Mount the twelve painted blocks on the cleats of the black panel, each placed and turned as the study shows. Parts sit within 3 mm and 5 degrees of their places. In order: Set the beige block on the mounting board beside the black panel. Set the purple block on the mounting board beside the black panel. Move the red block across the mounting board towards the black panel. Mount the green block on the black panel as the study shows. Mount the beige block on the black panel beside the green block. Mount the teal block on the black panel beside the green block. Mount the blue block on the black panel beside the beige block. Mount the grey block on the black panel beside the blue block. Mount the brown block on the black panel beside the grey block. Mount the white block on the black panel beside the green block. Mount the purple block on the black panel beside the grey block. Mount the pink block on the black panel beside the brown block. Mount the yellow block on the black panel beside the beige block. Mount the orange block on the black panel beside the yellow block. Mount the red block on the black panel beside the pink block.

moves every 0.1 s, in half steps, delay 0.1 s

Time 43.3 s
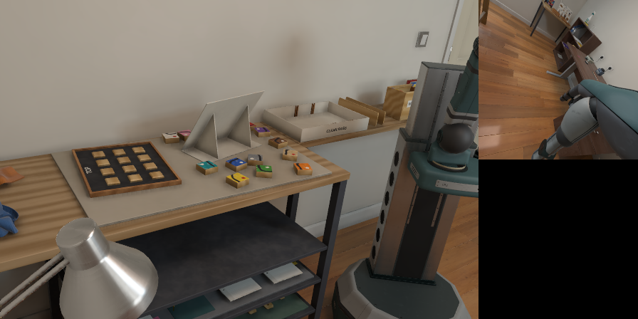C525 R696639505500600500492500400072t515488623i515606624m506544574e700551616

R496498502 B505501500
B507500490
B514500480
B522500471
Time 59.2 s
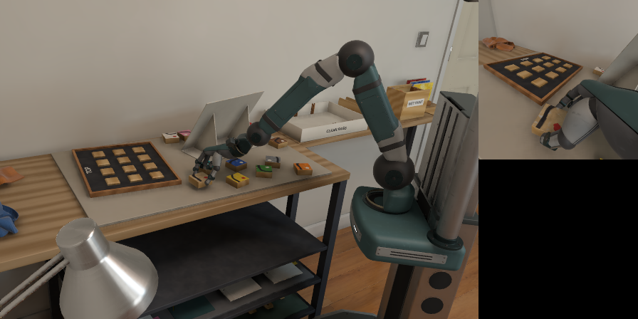C525 R481666584458585469437497577033t515512624i515577626m506543565e581560562

R498506501
R500520500
R500524500
R500518500t500509500i500492499
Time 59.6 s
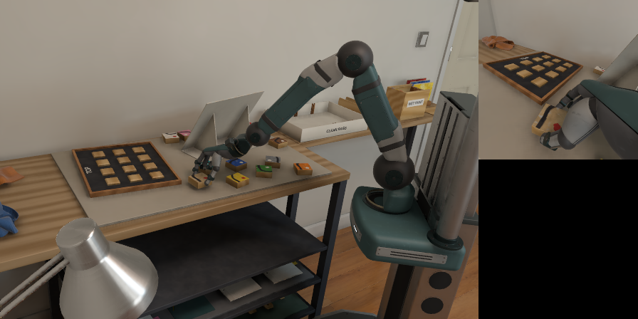C525 R481668584459586468437498577033t515512624i515577626m506544563e581560563

R500508500t500503500i500497500
R500502500t500499500i500501500
Rt500497500i500503500
Rt500495500i500505500
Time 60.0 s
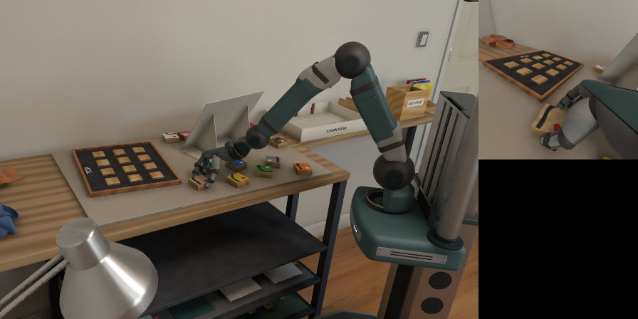C525 R481670584459585469437498577036t515511624i515579626m506544563e579561563

Rt500493500i500510500m500499505
Rt500497500i500507500m500500506
Rm500501507
Rt500501500m500500506
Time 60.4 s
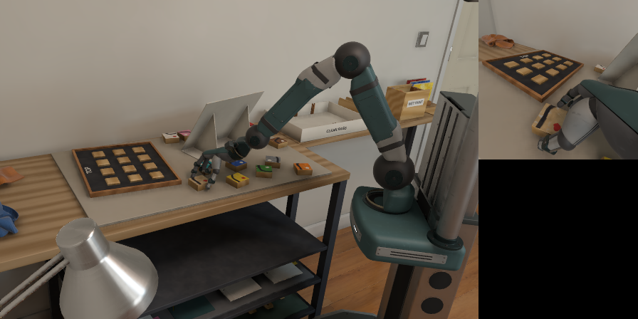C525 R481670584459585468437498577045t515505624i515587626m506544568e579561563

Rm500499505
hold
hold
R502500499
R503498496499500503500t500504500i500496500
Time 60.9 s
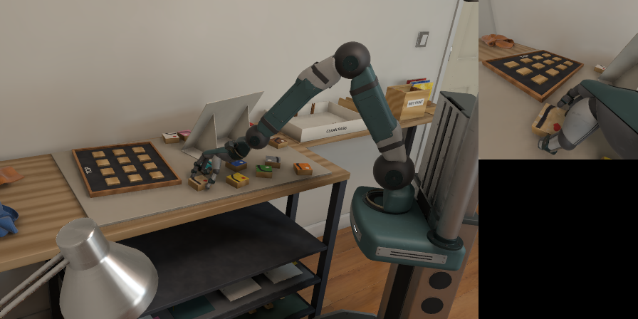C525 R481670584459585468437498577044t515506624i515587626m506543574e579561563

hold
Rt500504500i500496500
Rt500504500i500496500
Ri500496500
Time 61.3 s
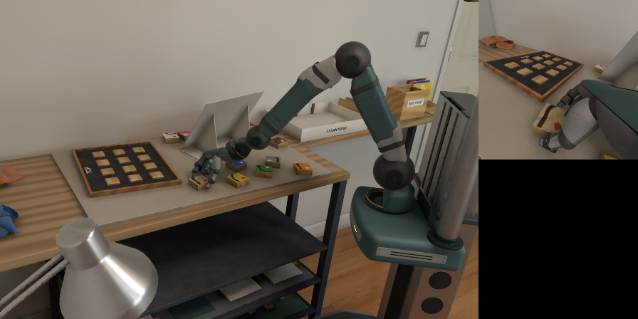C525 R481670583458585468437497577039t515510624i515584626m506543574e580561563

Rt500504500i500496500
Ri500495500
Rt501500500i500499500
Rt501504500i501495500m500500499
Rt500509499i501492499m500500497
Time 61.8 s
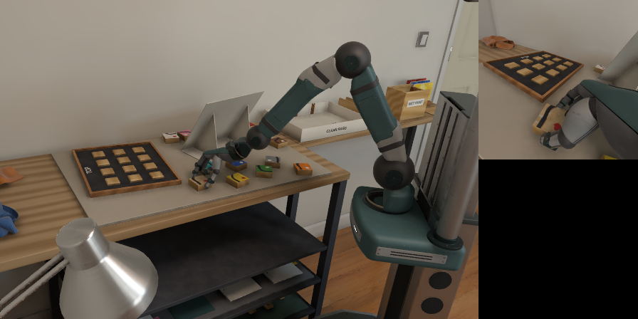C525 R481670583458585468437497577034t515512625i515580626m506543574e580561563

Rt500511499i501490499
Rt500512499i501489499m500500497
Rm500500497
Rm500500497
Ri501488498m500500497
R500498500
R500486500m500500497
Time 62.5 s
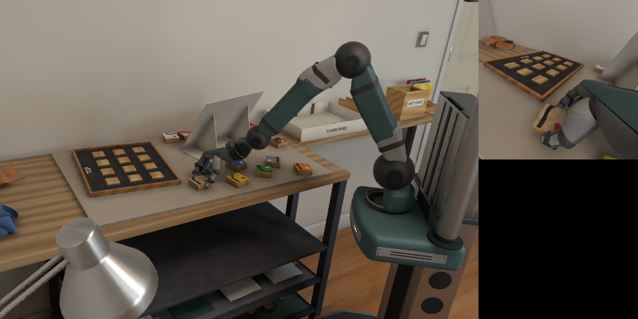C525 R481670583458585468437497577032t515513625i515578626m506543568e580561563

R501474502
R501476502499500498500
R498488501i501489499m500501498
R498506501
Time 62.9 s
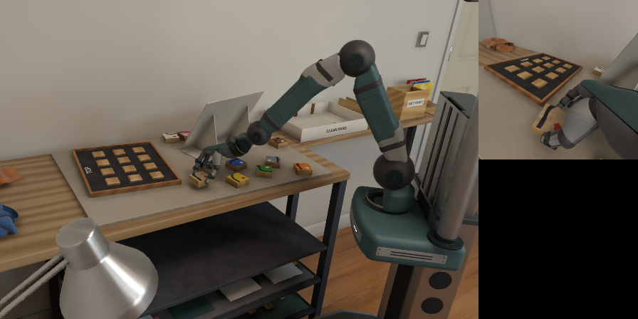C525 R482666583458585468437498578032t515513625i515578625m506543565e582560562

R500520500
R500524500
R500518500t501509499i501492499
R500508500t500503500i500497500
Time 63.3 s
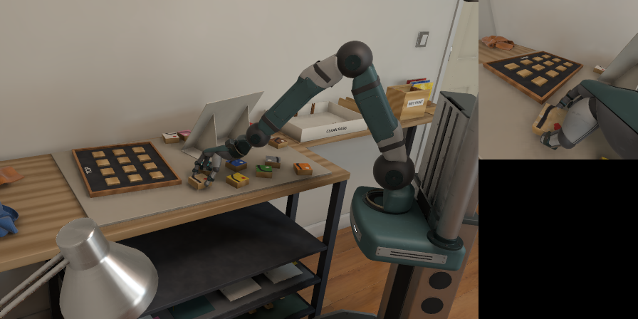C525 R481668583458585468437498578033t515513625i515578626m506544563e580561563

Rt500499500i500501500
Rt500497500i500503500
Rt500495500i500505500
Rt500492500i500508500m500499505
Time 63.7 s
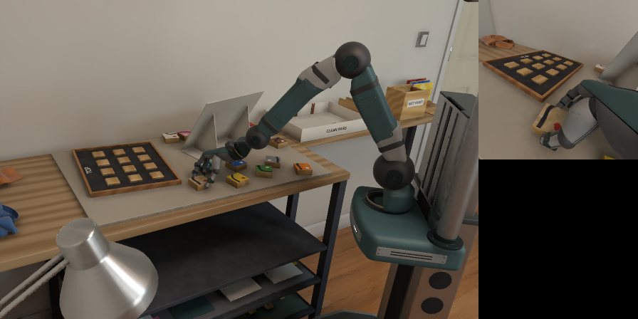C525 R481670583458585468437498578036t515511625i515580626m506544563e580561563

Rt500496500i500506500m500499507
Rm500499507
Rm500500506
hold
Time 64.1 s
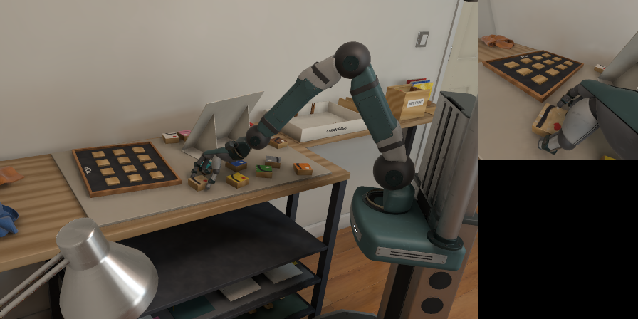C525 R481670583458585468437498578044t515506625i515588626m506543571e580561563

hold
hold
R502500499501500502500t500504500i500496500m500500501
hold
Ri500496500
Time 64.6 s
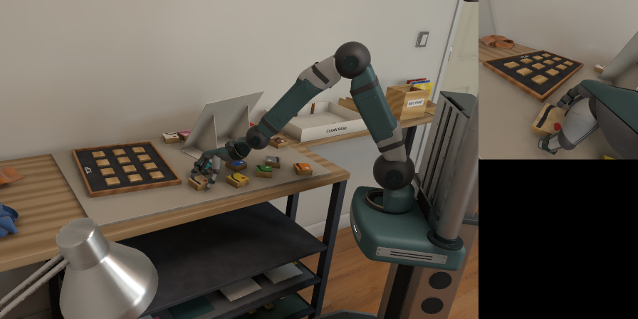C525 R481670583458585468437498577043t515507625i515587626m506543574e580561563

Rt500503500i500496500
Rt500503500i500496500
Rt500503500i500496500
Rt500503500i500495500
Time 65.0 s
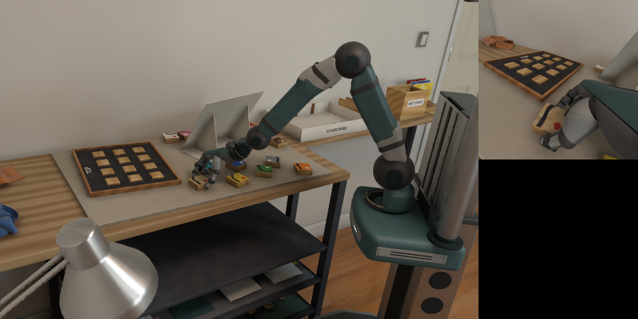C525 R481670583458585468437497577036t515511625i515581626m506543574e580561563

Rt500504500i500500499
Rt500502500i500497500
Rt501506499i501493499m500500497
Rt501509499i501489499
Rm500500497
Rt501512499i501489499m500500497
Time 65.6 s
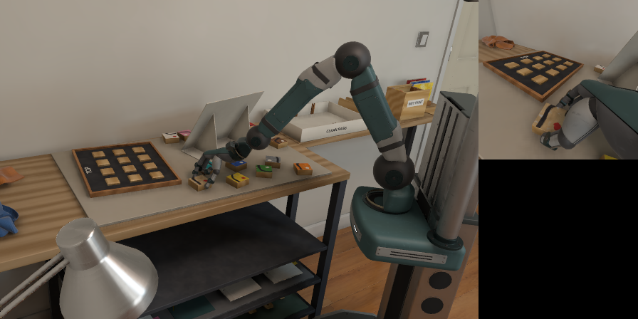C525 R481670583458585468437497577033t515513624i515579625m506543573e580561563

Rm500500497
Rm500500497
R500496500m500500497
R500484500
R500474500m500500497
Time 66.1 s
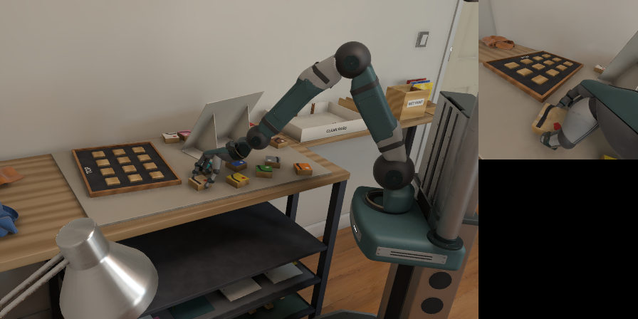C525 R481669583458585468437497577033t515513624i516578625m506543567e580561563

R501476502499500498500
hold
R500508500m500501498
R500522500
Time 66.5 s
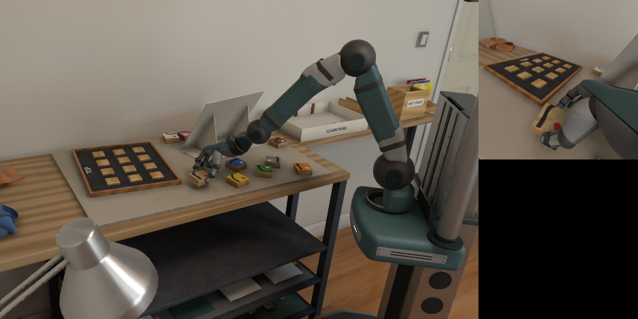C525 R482665583458585468437498578033t515513624i516578625m506543565e582560562

R500524500
R500518500t500508499i500492499
Rt500503500i500497500
Rt500499500i500501500
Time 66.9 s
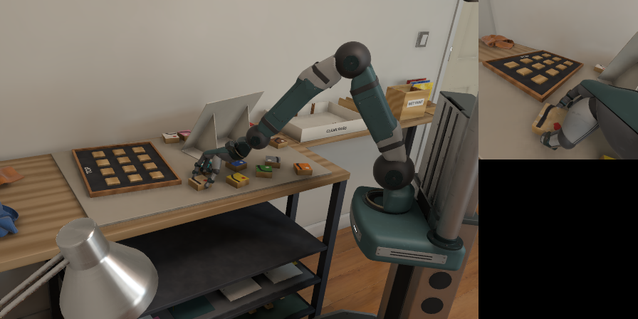C525 R481670583458585468437498578033t515513624i515578625m506544563e580561563

Rt500497500i500503500
Rt500495500i500505500
Rt500493500i500508500m500499505
Rt500496500i500506500m500498507
Ri500503500m500499507
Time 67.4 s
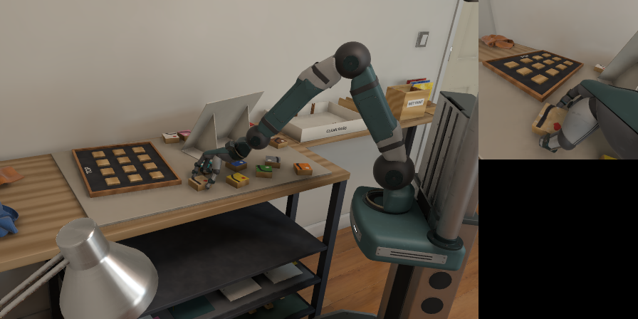C525 R481670583458585468437498578041t515508624i515585626m506544564e580561563

Rm500501506
Rm500501504
hold
Rm500500501
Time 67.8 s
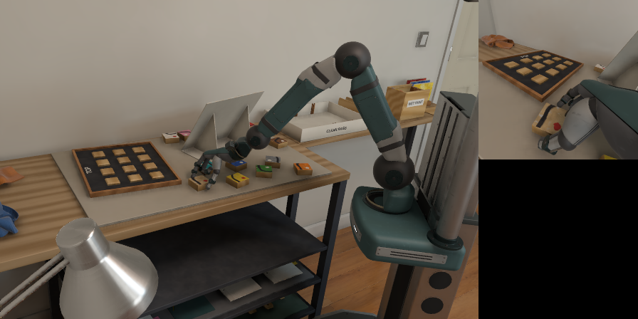C525 R481670583458585468437498578044t515506624i515587626m506543572e580561563

Rm500500501
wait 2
R500500500501500502500t500505500i500496500
hold
R502498499i500496500
Rt500504500i500495500
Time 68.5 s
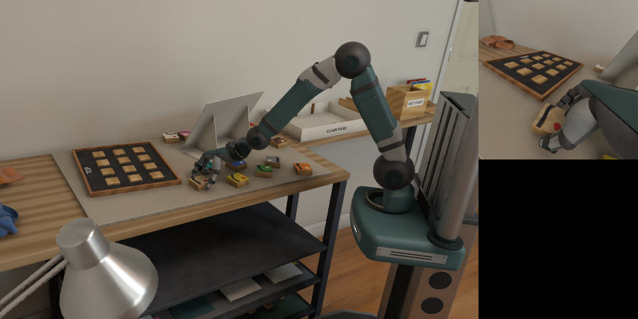C525 R481670583458585468437497577040t515509624i515585626m506543574e579561563

Rt500504500i500495500
R498500501i500495500
Rt500499500i500499500
R500500500t500503500i500496500m500500499
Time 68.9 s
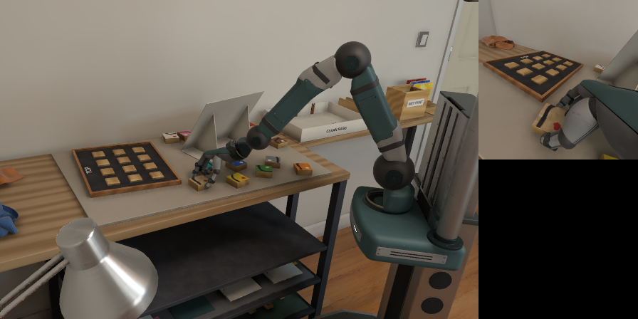C525 R482670583458585468437497577035t515512624i515580626m506543574e580561563

Rt501508499i501493499m500500497
Rt501511499i501490499
Rm500500497
Rt501512499i501489499m500500497
Rm500500497
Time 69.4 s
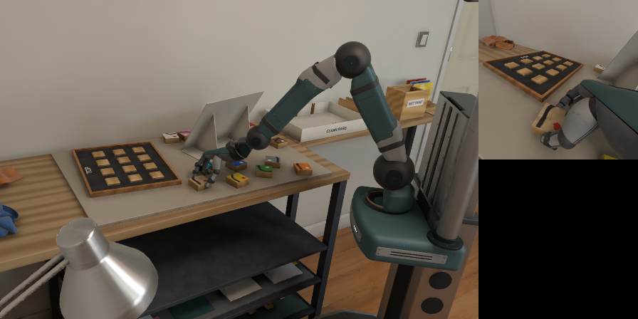C525 R482670583458585468437497577033t515513624i515579625m506544570e580561563

Rm500500497
hold
R500498500m500500497
R500486500
R500474500m500500497
R500476500
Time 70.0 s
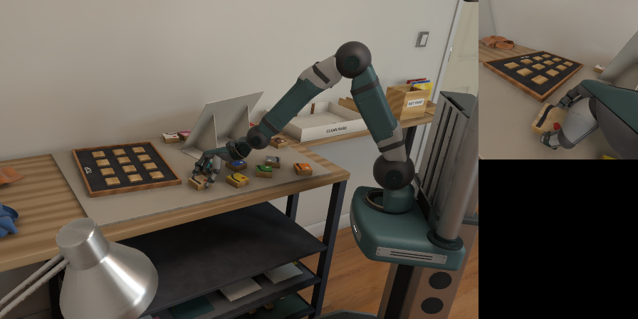C525 R481669583458585468437497577032t515514624i516579626m506544566e580561563

R498488501499500498500
R498506501m500501499
R500520500
R500524500
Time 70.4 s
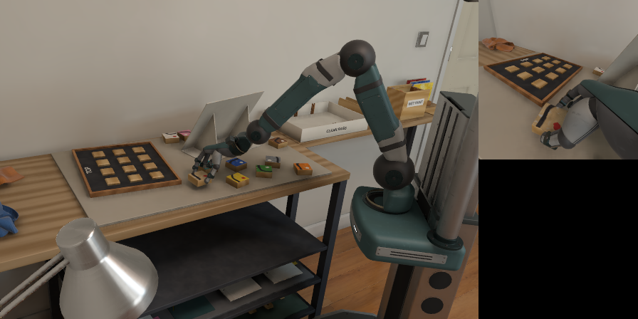C525 R481666583458585468437498578033t515514624i516579626m506544564e582560562

R500518500t500508499i500491499
R501508502t500503500i500497500
Rt500499500i500501500
Rt500497500i500503500
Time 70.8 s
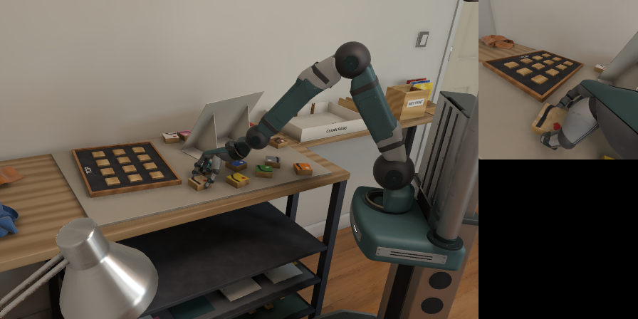C525 R481670583458585468437498578034t515513624i515579626m506545563e580561563

Rt500495500i500505500
Rt500493500i500508500m500499505
Rt500496500i500506500m500498507
Ri500503500m500499507
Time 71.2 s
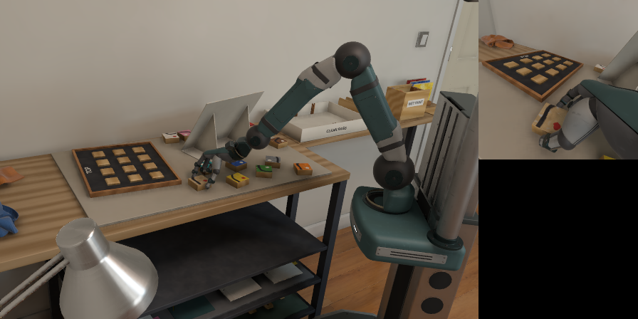C525 R481670584458585468437498578040t515509624i515583626m506545563e580561563

Rm500500506
hold
hold
R499500498
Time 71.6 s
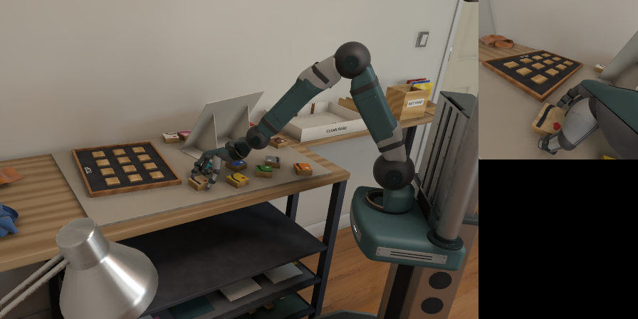C525 R481670584458585468437498578044t515506624i515588626m506543573e580561563

R499500498499500503500t500505500i500496500m500500501
hold
Ri500496500
R500498500t500504500i500496500
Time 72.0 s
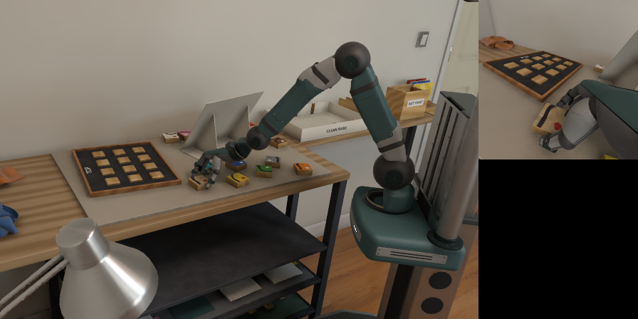C525 R481670583457585468437497578039t515510624i515584626m506543574e579561563

Rt500504500i500496500
Ri500496500
R500500500t500503500i500495500
Rt500502500i500497500
Rt501506499i501494499m500500498
Rt501510499i501490499m500500497
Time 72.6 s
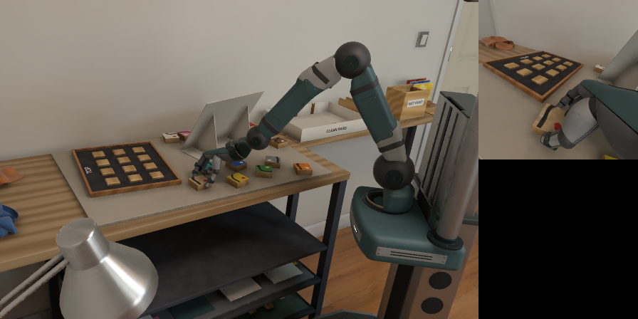C525 R481670583457585468437497578033t515513624i515580626m506543574e580561563

Rm500500497
Rt500512499i500489499m500500497
Rm500500497
Ri501489499m500500497
Rm500500497
R500498500
R500486500t501511499m500500497
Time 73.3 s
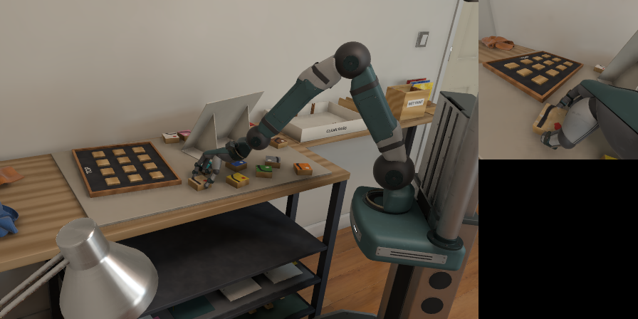C525 R481670583457585468437497578032t515514624i515579626m506543568e579561563

R500474500
R500476500
R500488500499500498500m500501498
R500506500
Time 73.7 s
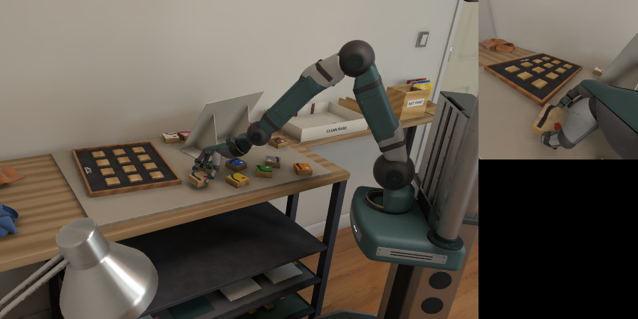C525 R481666583457585468437497578032t515514624i515579626m506543565e582560562

R500522500
R500524500
R500518500t501508499i501492499
Rt500503500i500497500
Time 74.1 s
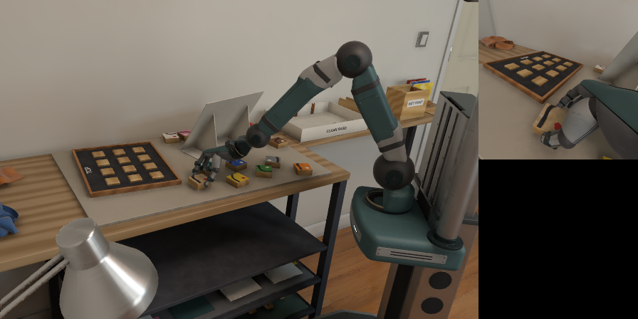C525 R481669583458585468437498578033t515514624i515579626m506544563e580561563

Rt500499500i500501500
Rt500497500i500503500
Rt500495500i500505500
Rt500493500i500507500m500499505
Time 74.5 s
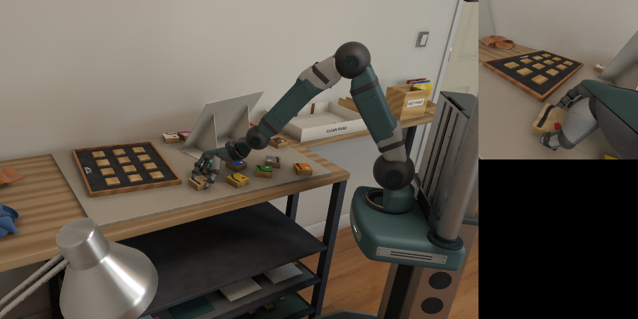C525 R481670583458585468437498578036t515512624i515582626m506544563e579561563

Rt500495500i500505500m500499507
Rm500499507
Rm500500506
hold
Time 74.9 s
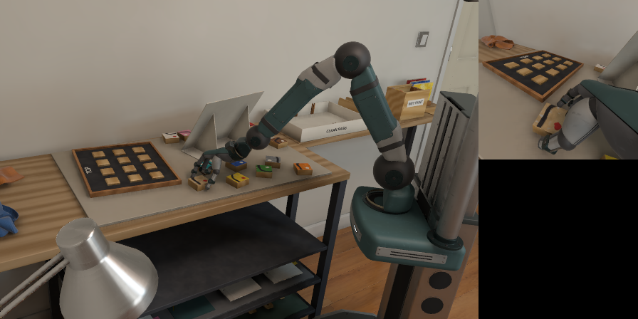C525 R481670583458585468437498578044t515506624i515587626m506543571e579561563

hold
R501484502
R505468504
R523460512502502499500m500500501
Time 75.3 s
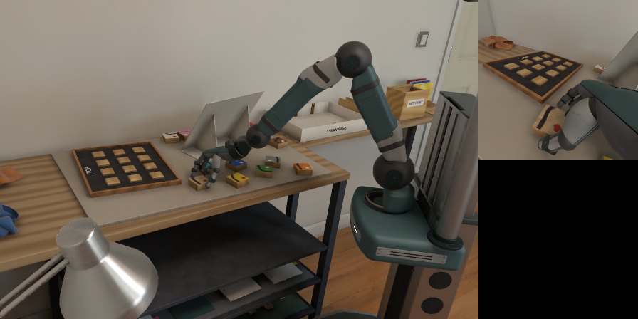C525 R481668583458585468437498578045t515506624i515587626m506543574e580561563

R543464524504504498500
R570476544507506496500
R590492560509510495500
R596498570509512495500
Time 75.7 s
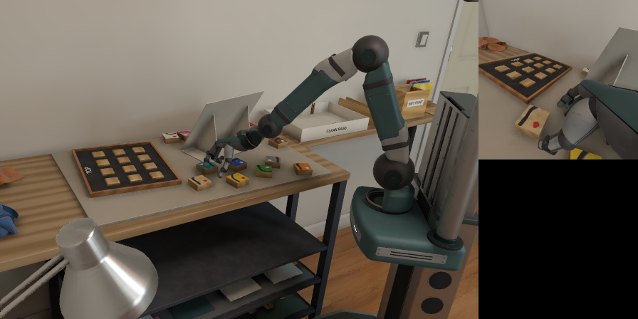C525 R490662589458586472439497579045t515506624i515587626m506543574e590556562

R594500576511514494500
R590500580510514492500
R583500584510516492500
R579500589509516491500
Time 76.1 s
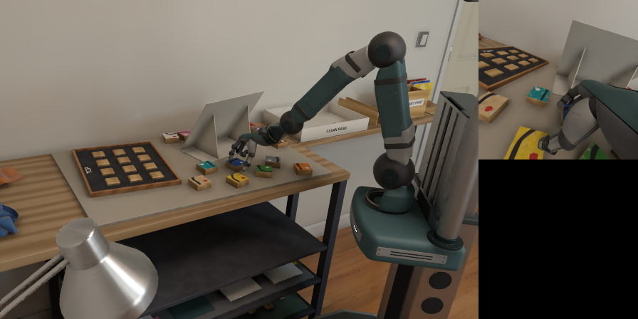C525 R512661607459590483449493585045t515506624i515587626m506543574e601553562

R574502592509516491500
R567500596509516491500
R561500599509516491500
R553500601509514491500
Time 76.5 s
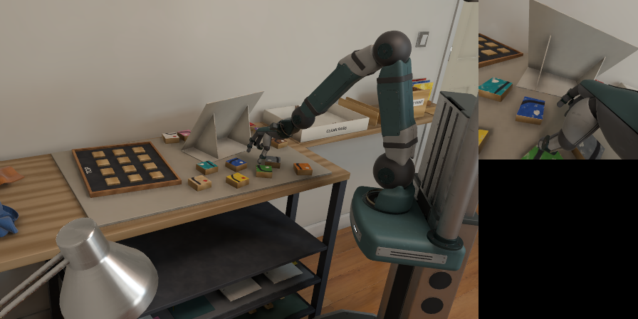C525 R527661626464593493458490590045t515506624i515587626m506543574e605552564

R548500604509512491500
R542500609508512489500
R537500612506510490500
R530500612506508490500
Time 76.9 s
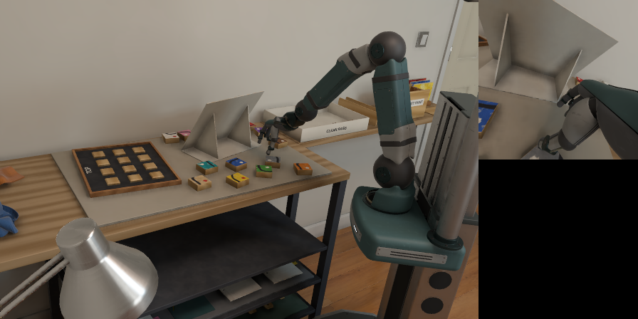C525 R536661648470595501466489593045t515506624i515587626m506543574e604554571

R524500614508506489500
R517500618508504489500
R511500619506502490500
R503500622506502490500
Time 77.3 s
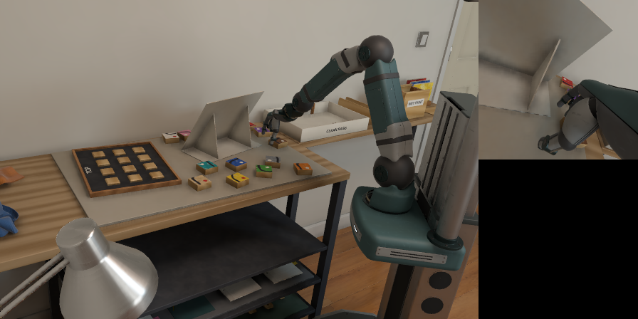C525 R540661672478597505468487594045t515506624i515587626m506543574e601559583

R498500625507500492500
R493500623507498492500
R488500614504498491500
R487500587503498494500
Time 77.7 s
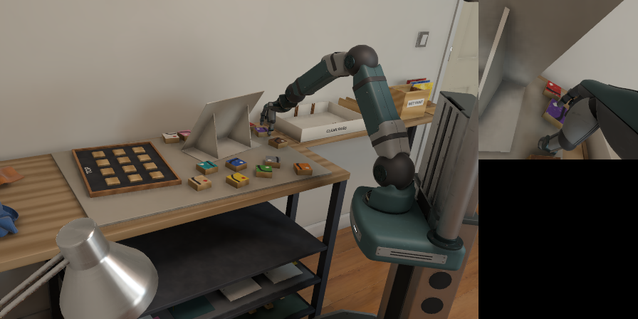C525 R539661698484598508467487593045t515506624i515587626m506543574e596568598

R491500558504498495500
R497500527
R499500510
hold
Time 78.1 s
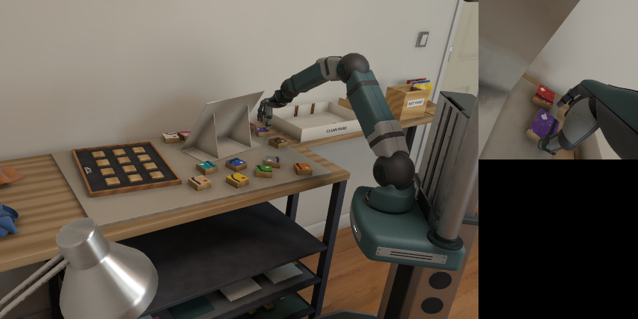C525 R537662708487599509465487593045t515506624i515587626m506543574e593576606

hold
R500516500
R502530499
R500536500
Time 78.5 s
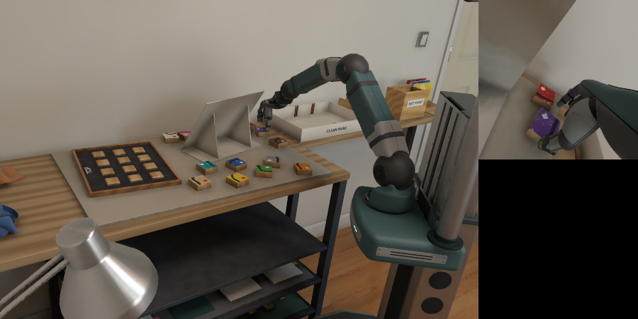C525 R537664708487599510465486593045t515506624i515587626m506543574e593577607

R500530500t500505500i500496500
R500524500
R500516500i500496500
R500508500t500504500i500496500
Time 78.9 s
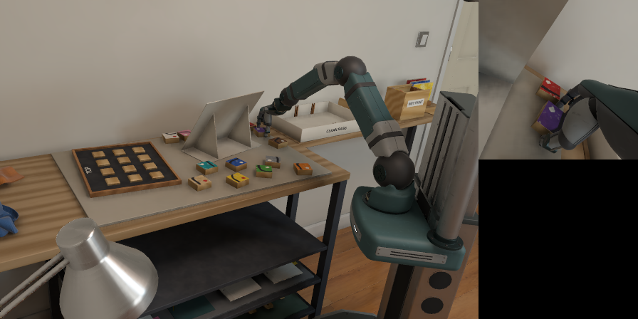C525 R537670708487599510465486593039t515510624i515584626m506543574e592579609

Rt500504500i500495500
Rt500504500i500495500
Rt500499500i499500500
Rt500503500i500497500m500500499
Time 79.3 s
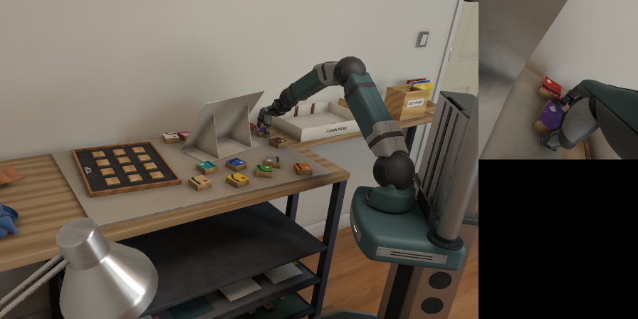C525 R537670708487599510465486593035t515512624i515580626m506543574e592580609

Rt501507499i501493499m500500497
R500498500t501511499i501489499
R500484500m500500497
R501466497t500512499i500489499m500500497
R500450484501500502500i501489499m500500497
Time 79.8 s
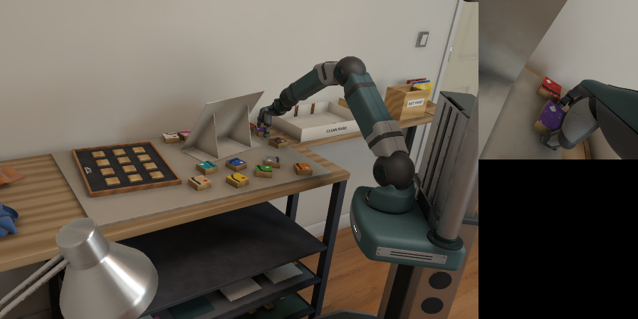C525 R537669709487599510465486593033t515513624i515579625m506543571e592579609

R500446463500498500500m500500497
R502460428500494500500m500500497
R501482399500492500500
R496492381498490501500m500500497
